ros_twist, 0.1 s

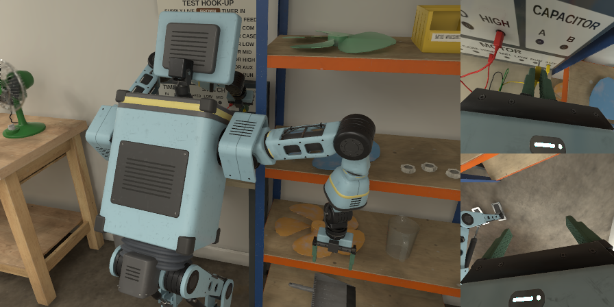R 103 -546 712, 0 -1 -100, 1 -100 1, 110. L 578 -58 1063, 66 4 -75, 6 -100 0, 11. Base. Camera -915 -597 1611, 83 34 -44, 37 -93 -3

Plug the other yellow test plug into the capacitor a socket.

right_twist: {linear: {x: 0.000, y: 0.000, z: 0.000}, angular: {x: 0.00, y: 0.00, z: 0.00}}
right_gripper: {position: 0.110}
left_twist: {linear: {x: 0.081, y: 0.002, z: -0.010}, angular: {x: 0.00, y: 0.00, z: 0.00}}
left_gripper: {position: 0.000}
cmd_vel: {linear: {x: 0.000, y: 0.000}, angular: {z: 0.00}}
